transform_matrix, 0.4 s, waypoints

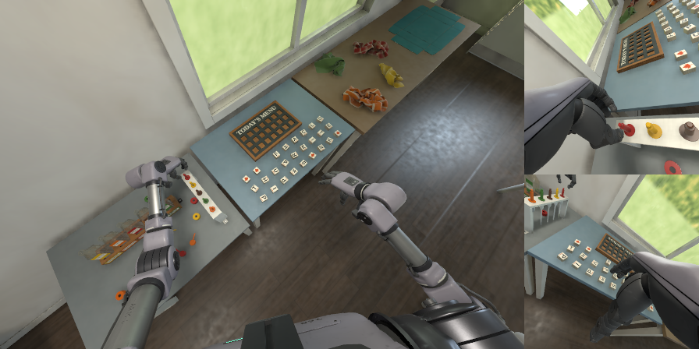R 350 -330 1092, 0 0 -100, 91 42 0, 96, tips 15 -12 123, 26 105 124, 5 106 125, -16 106 122, -40 102 103. L 605 302 998, 0 0 -100, -86 51 -1, 32, tips 15 -23 124, 23 -71 125, 5 -70 125, -11 -40 66, -27 -38 59. Base. Camera 215 -11 1789, 35 -7 -93, -20 -98 0
right matrix: -0.422 0.907 0.000 0.350 0.907 0.422 -0.001 -0.330 0.000 -0.001 -1.000 1.092; gripper: 0.096; thumb: 0.015 -0.012 0.123; index: 0.026 0.105 0.124; middle: 0.005 0.106 0.125; ring: -0.016 0.106 0.122; little: -0.040 0.102 0.103
left matrix: -0.506 -0.863 0.005 0.605 -0.863 0.506 -0.003 0.302 0.000 -0.006 -1.000 0.998; gripper: 0.032; thumb: 0.015 -0.023 0.124; index: 0.023 -0.071 0.125; middle: 0.005 -0.070 0.125; ring: -0.011 -0.040 0.066; little: -0.027 -0.038 0.059
base: 0.000 0.000 0.000

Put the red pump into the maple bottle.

right matrix: -0.426 0.905 0.004 0.350 0.905 0.425 0.009 -0.330 0.007 0.007 -1.000 1.091
left matrix: -0.506 -0.863 0.004 0.605 -0.863 0.506 -0.003 0.302 0.000 -0.005 -1.000 0.978; gripper: 0.021; thumb: 0.015 -0.028 0.124; index: 0.022 -0.065 0.125; middle: 0.005 -0.063 0.125
